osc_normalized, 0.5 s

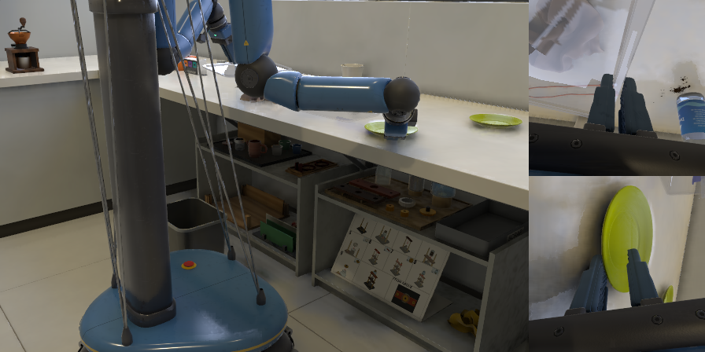R 412 -359 776, 62 58 -53, 39 36 85, 26. L 400 352 883, 47 1 -88, 0 100 0, 12. Base. Camera -577 -1186 1091, 55 77 -33, 81 -58 0

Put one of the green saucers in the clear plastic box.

[0.009, 0.006, -0.001, 0.000, 0.000, 0.000, 0.97, 0.000, 0.000, 0.000, 0.000, 0.000, 0.000, 1.00, 0.000, 0.000, 0.000]
